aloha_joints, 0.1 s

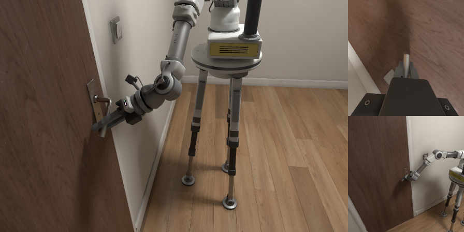R joints -73 73 5 61 -88 53 1, 386 643 963, 84 18 -50, 29 64 71, 16. Torso joints 416. Camera 70 1165 1386, 14 -81 -57, -99 -15 -3
[-1.267, 1.282, 0.080, 1.073, -1.537, 0.922, 0.015, 0.20, 0.416]

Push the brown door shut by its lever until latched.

[-1.254, 1.295, 0.052, 1.074, -1.569, 0.895, 0.043, 0.00, 0.416]
